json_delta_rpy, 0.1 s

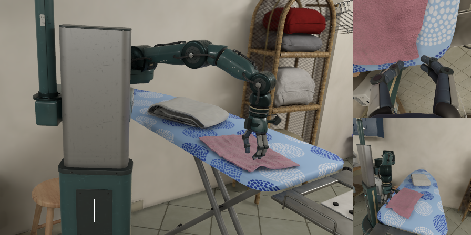R -124 -495 964, 2 1 -100, -92 -40 -3, 31, tips 0 -23 122, 10 23 123, -10 23 123. Camera -1167 -163 1385, 95 -8 -29, -6 -100 6

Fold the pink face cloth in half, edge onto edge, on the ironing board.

{"arm": {"position": {"x": 0.6, "y": -2.7, "z": -5.4}, "rotation": {"roll": 0.4, "pitch": -0.6, "yaw": 1.4}}}
